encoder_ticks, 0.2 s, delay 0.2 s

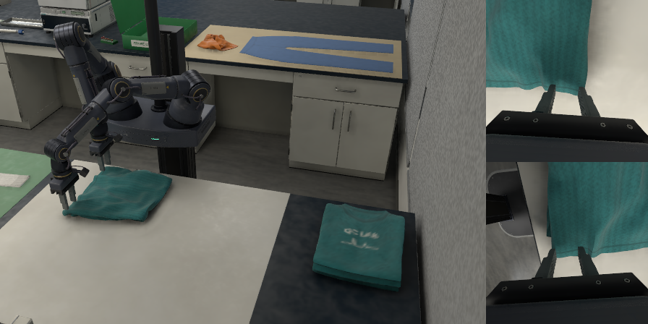R joints -24 48 -10 128 -49 15 -25, 325 -106 44, 0 0 -100, 100 0 0, 38. L joints -39 91 -41 38 27 67 111, 592 -107 44, 0 0 -100, 100 0 0, 40. Torso joints 572. Base. Camera 1819 888 1128, -82 -22 -53, -26 96 0
1774,2592,1935,3508,1493,2224,1766,38,1602,3080,1586,2482,2353,2812,3316,40,572,0,0,2048

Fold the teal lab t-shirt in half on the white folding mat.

1766,2617,1913,3505,1482,2196,1777,38,1612,3099,1588,2459,2353,2812,3322,40,572,0,0,2048
